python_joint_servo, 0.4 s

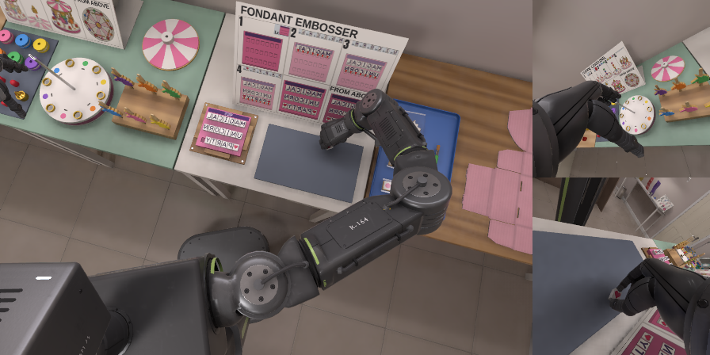R joints 84 78 -118 76 137 -70 -120, 378 -456 34, 0 0 -100, -14 99 0, 7, tips 12 25 104, 13 52 106, 6 37 58, -8 34 52, -17 33 47. L joints 132 54 -115 116 83 -70 62, 511 203 350, 0 0 -100, -100 0 0, 81, tips 13 10 103, 18 -89 104, 3 -90 105, -11 -90 102, -24 -88 86. Torso joints 782. Base. Camera 140 -239 909, 20 -2 -98, -17 -99 -1
right.servo_j([1.461, 1.356, -2.058, 1.324, 2.384, -1.229, -2.095])
right.gripper.move(0.007)
right.move_thumb(0.012, 0.025, 0.104)
right.move_index(0.013, 0.052, 0.106)
right.move_middle(0.006, 0.037, 0.058)
right.move_ring(-0.008, 0.034, 0.052)
right.move_little(-0.017, 0.033, 0.047)
left.servo_j([2.305, 0.949, -2.005, 2.023, 1.455, -1.224, 1.083])
left.gripper.move(0.081)
left.move_thumb(0.013, 0.010, 0.103)
left.move_index(0.018, -0.089, 0.104)
left.move_middle(0.003, -0.090, 0.105)
left.move_ring(-0.011, -0.090, 0.102)
left.move_little(-0.024, -0.088, 0.086)
torso.move(0.782)
base.move(0.000, 0.000, 0.000)

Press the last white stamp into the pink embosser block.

right.servo_j([1.557, 1.493, -1.999, 1.673, 2.248, -0.990, -1.548])
right.gripper.move(0.000)
right.move_thumb(0.014, 0.038, 0.100)
right.move_index(0.015, 0.038, 0.101)
right.move_middle(0.006, 0.037, 0.054)
right.move_ring(-0.009, 0.034, 0.049)
right.move_little(-0.017, 0.033, 0.044)
